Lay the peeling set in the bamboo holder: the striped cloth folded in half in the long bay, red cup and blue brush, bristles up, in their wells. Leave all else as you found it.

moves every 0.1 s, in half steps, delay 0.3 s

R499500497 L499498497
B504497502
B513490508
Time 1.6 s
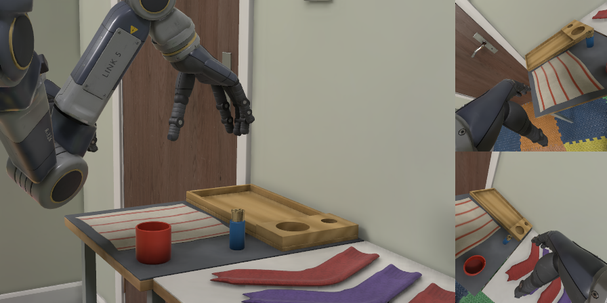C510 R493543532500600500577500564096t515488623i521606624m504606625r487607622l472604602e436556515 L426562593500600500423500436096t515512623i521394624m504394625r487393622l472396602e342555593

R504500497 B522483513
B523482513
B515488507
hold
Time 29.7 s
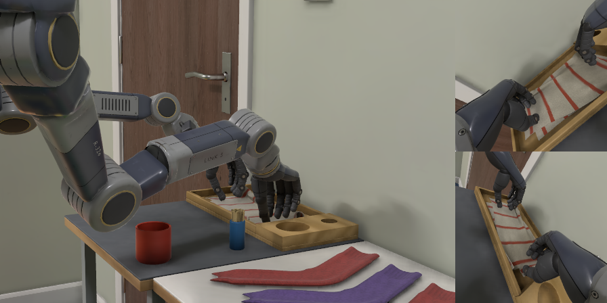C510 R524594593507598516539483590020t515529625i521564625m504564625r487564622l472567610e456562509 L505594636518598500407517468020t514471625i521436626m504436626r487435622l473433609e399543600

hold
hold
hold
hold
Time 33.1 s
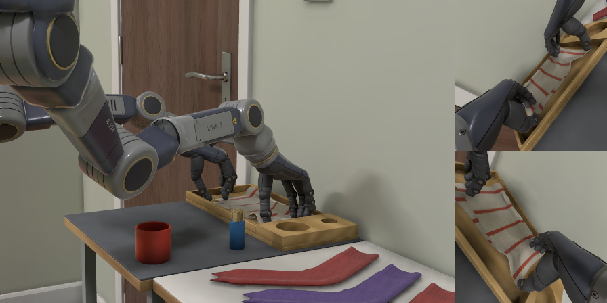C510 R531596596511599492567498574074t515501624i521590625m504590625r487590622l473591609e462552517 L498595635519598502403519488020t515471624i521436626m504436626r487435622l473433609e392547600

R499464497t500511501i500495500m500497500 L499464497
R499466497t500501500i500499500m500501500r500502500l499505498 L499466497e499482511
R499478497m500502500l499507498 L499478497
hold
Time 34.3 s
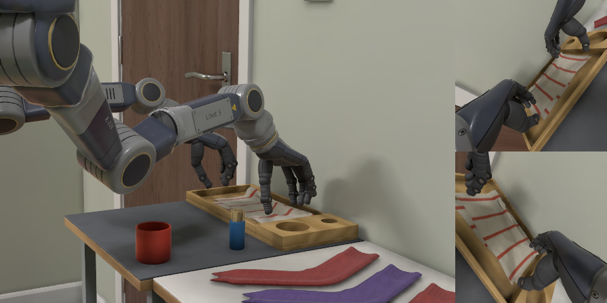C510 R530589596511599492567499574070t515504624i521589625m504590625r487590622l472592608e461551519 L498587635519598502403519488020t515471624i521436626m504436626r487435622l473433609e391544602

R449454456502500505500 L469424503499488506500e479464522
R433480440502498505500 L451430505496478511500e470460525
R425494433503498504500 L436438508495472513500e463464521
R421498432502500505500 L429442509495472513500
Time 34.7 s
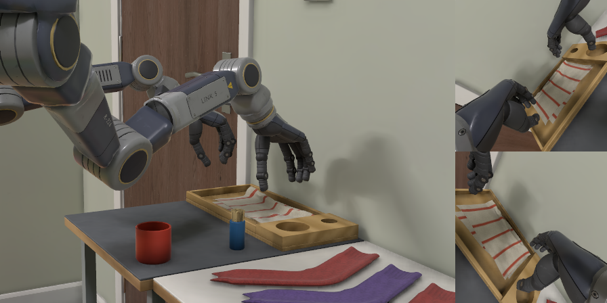C510 R527575593510599493567498574080t515499624i521594625m504594625r487594622l472596607e458550520 L496573635519598502403519488020t515471624i521436626m504436626r487435622l473433609e389539605

R421498432502500505500 L427446508496472516500
R423498433502500505500e456540455 L432448508496472516500
R424500431502500505500e458536452 L448460508496478511500
R424502431502500505500 L466472504498486508500
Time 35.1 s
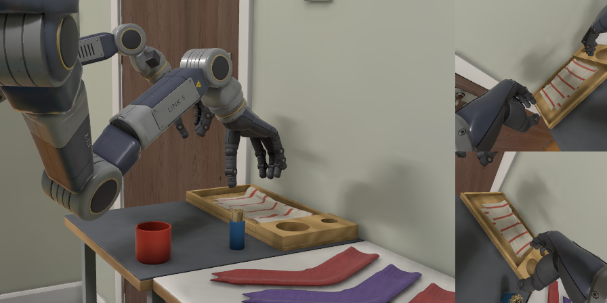C510 R511572580507600496567499575080t515499624i521594625m504594625r487594622l472596607e447561512 L483559637510600502406510469020t515471624i521436626m504436626r487435622l473433609e380531610

R423508433502500505500 L482486499500492504500
R423516433502500505500
R425522433502500505500
R429526438 L501498498
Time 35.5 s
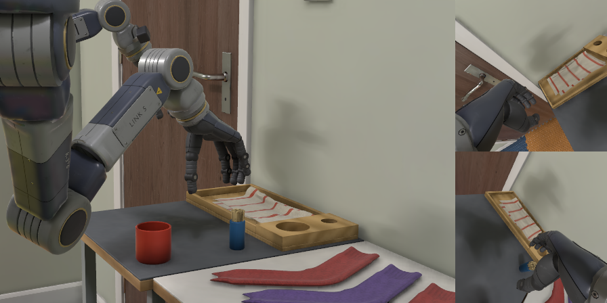C510 R494572565504600498566499575080t515499624i521594625m504595625r487594622l472596607e438570500 L470550639501600500412501453020t515471624i521436626m504436626r487435622l473433609e375525612

R445524451500500504500
R462520465
R479512479
hold
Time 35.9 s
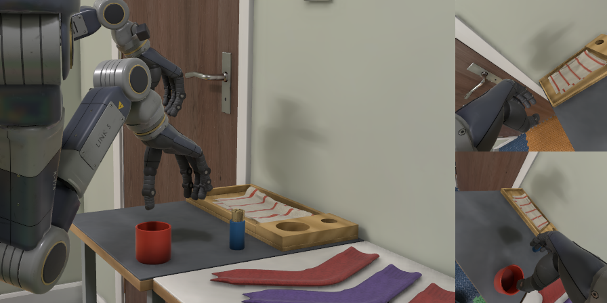C510 R477576552501600500566499575080t515499624i521594625m504595625r487594622l472596607e436578481 L470550639500600500413500452020t515471624i521436626m504436626r487435622l473433609e374525612

hold
hold
hold
R501524498
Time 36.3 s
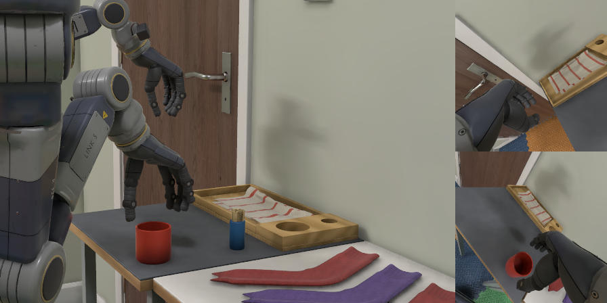C510 R472579547500600500566500575080t515499624i521594625m504595625r487594622l472596607e437580473 L470549639500600500412500452020t515471624i521436626m504436626r487435622l473433609e375525612

R501548498
R499554497
R499546497
R499526497
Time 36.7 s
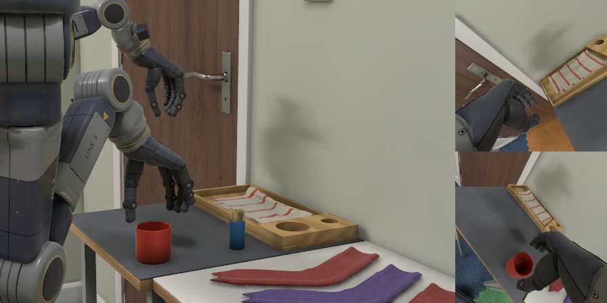C510 R472581547500600500566500575080t515499624i521594625m504595625r487594622l472596607e437580472 L470549639500600500412500452020t515471624i521436626m504436626r487435622l473433609e375525612

hold
hold
Rt500504500i500496500m500496500r500497500l500497501
Rt500512500i500488500m500488500r500489500l500489502
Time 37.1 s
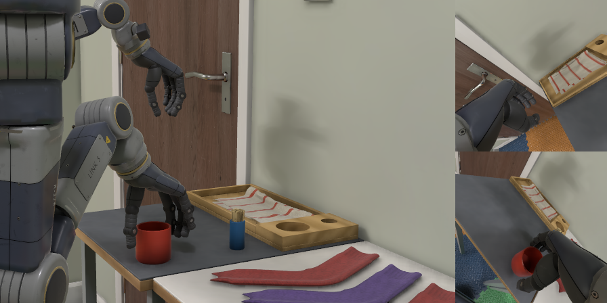C510 R472590547500600500566500575080t515499624i521594625m504595625r487594622l472596607e440581463 L470549639500600500412500452020t515471624i521436626m504436626r487435622l473433609e375525612

Rt500512500i500488500m500488500
Rt500511500i500489500m500488500r500489500l500492501
Rt500502500i500499500m500499500l500495500
Rt500513499i500493500m500498500r500495500l500495500
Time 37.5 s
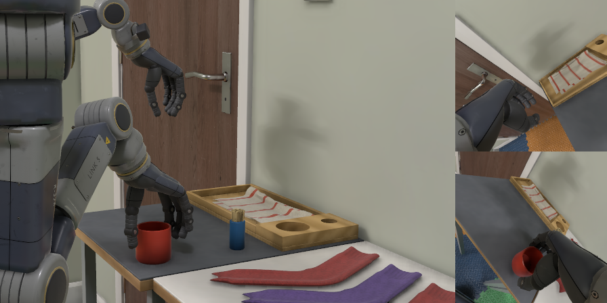C510 R472590547500600500566500575065t515507624i521586626m504587625r487587622l472588609e440581463 L470550639500600500412500452020t515471624i521436626m504436626r487435622l473433609e374525612

Rt502527495i499487498m500495498
Rt503535492i499481497m500490498
hold
Rt502534492i500477496m501486498r500496500l500496500
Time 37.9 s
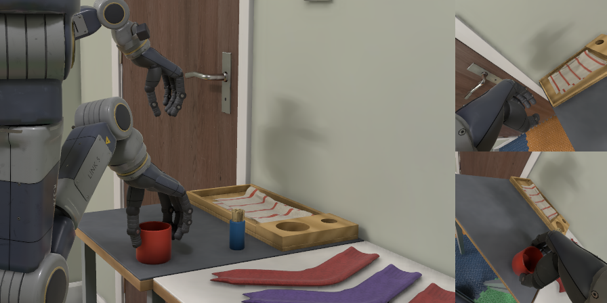C510 R472590547500600500566500575054t515513624i521581626m504582625r487579622l472580609e440581463 L470549639500600500412500452020t515471624i521436626m504436626r487435622l473433609e375525612

Rt502532492
Rt502530492i499479496
Rt502528494i499481497m500488498
R501496498t502530493i499480497
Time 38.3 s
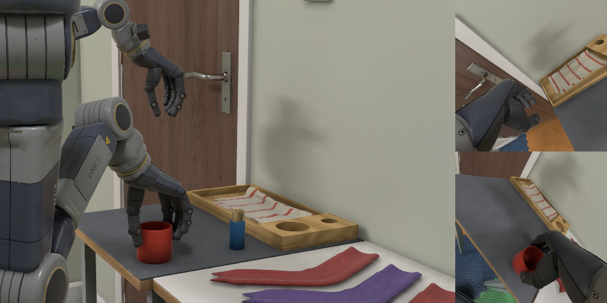C510 R472590547500600500566500575051t515515624i522581626m504582625r487576622l472577609e440581463 L470549639500600500412500452020t515471624i521436626m504436626r487435622l473433609e375525612

R501474498500498500500t503534491i499479496m500487497
R501448498t503535491i499478496
R500428500500498500500m501487497
R506422501500496500500e474484580
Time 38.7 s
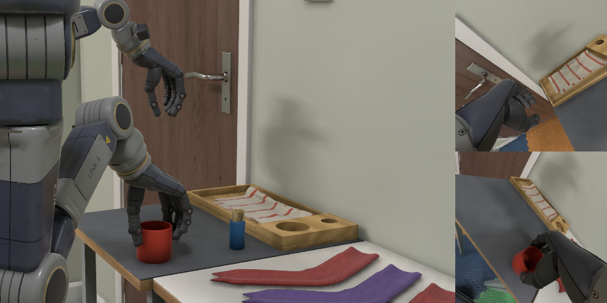C510 R472589547500600499566501575051t515514624i522581626m504581626r487574622l472576609e440581464 L470549639500600500412500452020t515471624i521436626m504436626r487435622l473433609e375525612

R528432511500494500500
R552450522500492500500
R577472531500490500500
R587492537500490500500
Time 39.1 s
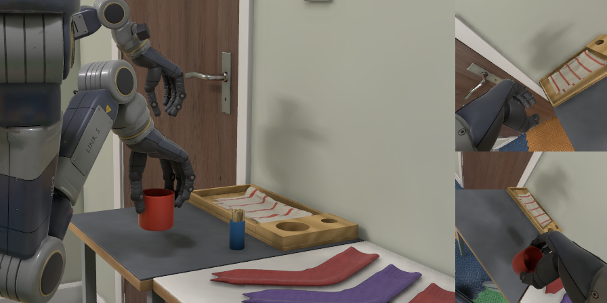C510 R473574548500600500564500577051t515515624i522581625m504581625r487574622l472576609e436579477 L470549639500600500412500452020t515471624i521436626m504436626r487435622l473433609e374525612

R589500538501490498500
R589500538501490498500
R591498538503490499500
R590498540503490499500
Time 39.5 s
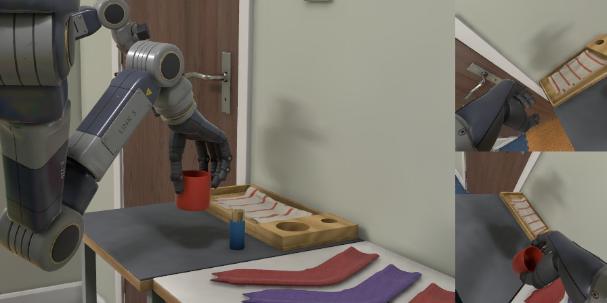C510 R490569556499600499558501581051t515515624i522581625m504581625r487574622l472576609e438573495 L470550639500600500412500452020t515471624i521436626m504436626r487435622l473433609e374525612

R588500539501490498500e549460548
R588502539501490498500e551456544
R589504538501492498500
R584508535503492499500
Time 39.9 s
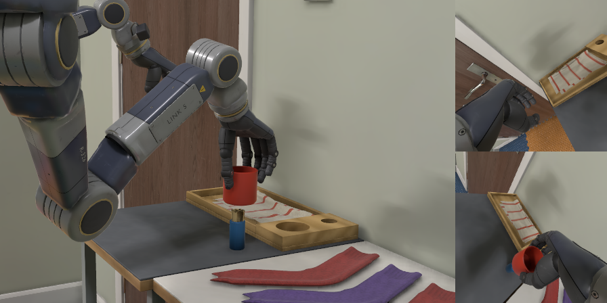C510 R511569565499600499552501586051t515515624i522581625m504581625r487574622l472576609e448566507 L470550639500600500412500452020t515471624i521436626m504436626r487435622l473433609e374525612

R561524527503492499500
R537542516
R517548507
R504544502
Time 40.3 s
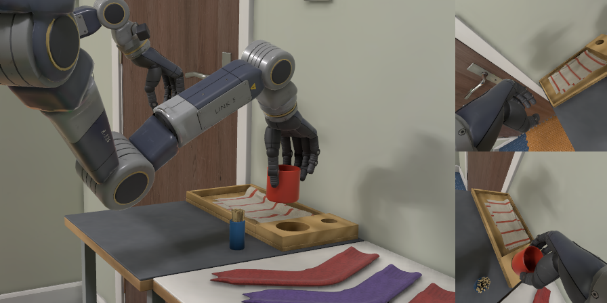C510 R530570573499600500545501589051t515515624i522581625m504581625r487574622l472576609e461556515 L470550639500600500412500452020t515471624i521436626m504436626r487435622l473433609e374525612

R498526499
R499508497
hold
hold
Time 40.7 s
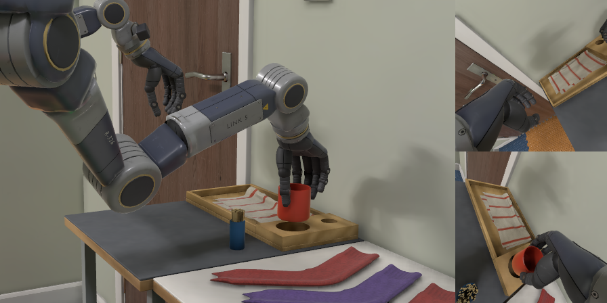C510 R533580575500600500544501590051t515515624i522581625m504581625r487574622l472576609e463556513 L470549639500600500412500452020t515471624i521436626m504436626r487435622l473433609e374525612

R497510496
R496520495
R497524496
R499522497
R499522497
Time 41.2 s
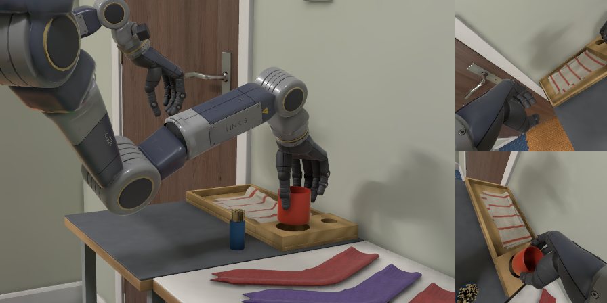C510 R533581575500600500545500590051t515515624i522581625m504581625r487574622l472576609e463557513 L470549639500600500412500452020t515471624i521436626m504436626r487435622l473433609e374525612

R499522497
hold
R500502496
hold
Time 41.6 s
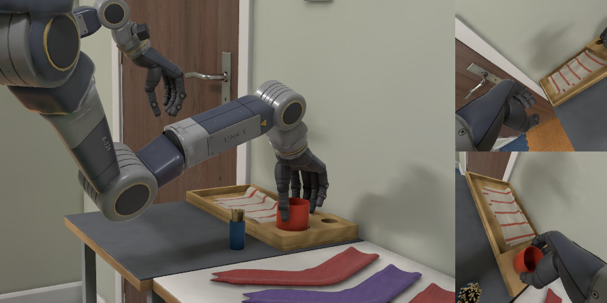C510 R533587575500600500544500590051t515515624i522581625m504581625r487574622l472576609e462559511 L470549639500600500412500452020t515471624i521436626m504436626r487435622l473433609e374525612

hold
R499500497t502518497i499489499m500493499
R499498497t499500500i500499500m500499500
Rt500499500i500501500m500501500r500502500l500502500
Rt500498500i500503500m500503500r500503500l500503500
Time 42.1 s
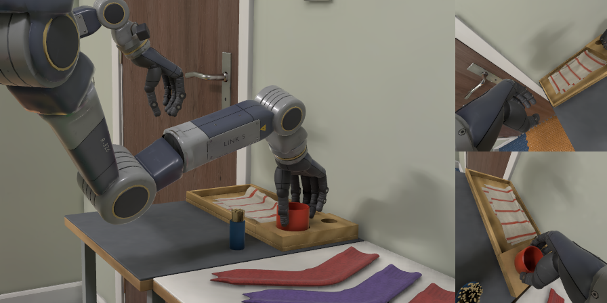C510 R533588575500600500544500590051t515514624i522581625m504581625r487574622l472576609e462560510 L470549639500600500412500452020t515471624i521436626m504436626r487435622l473433609e374525612

Rt500498500i500504500m500504500r500505500l500505500
Rt500491500i500508500m500508500r500512500l500511500
Rt500489500i500509500m500509500r500515500l500515499
Rt500492500i499505500m500505500
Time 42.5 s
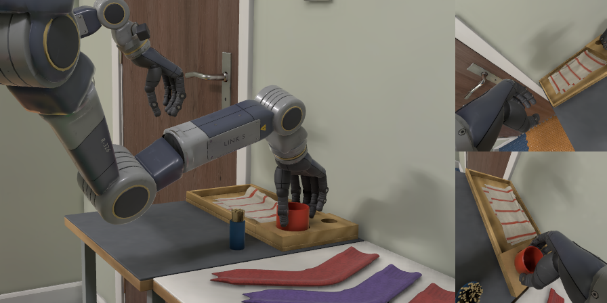C510 R533588574500600500544500590057t515511624i522583626m504584626r487577622l472578609e462560510 L470550639500600500412500452020t515471624i521436626m504436626r487435622l473433609e374525612

Rt500497500r500505499
R501494498
R501472498499496497500t500501500
R497450496498494495500t500503500i500497500m500496500r500496500l500492502
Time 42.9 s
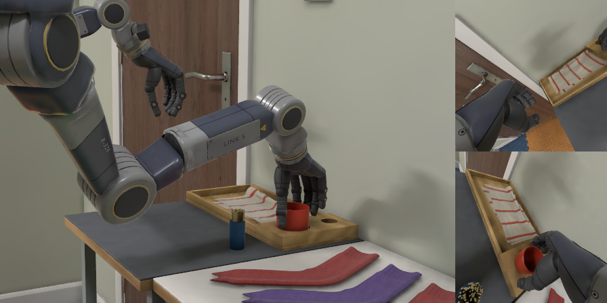C510 R533588574500600500544500590075t515501625i521592626m504592626r487592622l472593608e462560510 L470549639500600500412500452020t515471624i521436626m504436626r487435622l473433609e374525612

R489438494498492495500t500511500i500489500m500488500r500488500l500491502e500484516
R480440491499488493500t500511500i500489500l500492501e495488513
R473456487498482487500t500509500i500496500m500495500r500495500l500495500
R466476483495476484500t500503500i500497500m500497500r500498500
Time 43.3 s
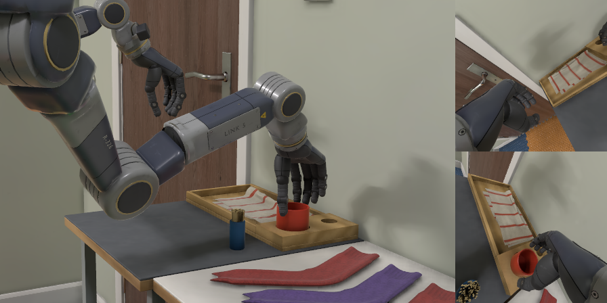C510 R533581574503600499542500591071t515503625i521590626m504589626r487589621l472589609e463558511 L470550639500600500412500452020t515471624i521436626m504436626r487435622l473433609e374525612

R457488479496472482500t500499500i500499500m500499500
R452494476496472482500t500505499i500495499m500497499
R450498475496474482500t500501500i500499500m500499500
R452502476496474482500t500506500i500497500m500498500
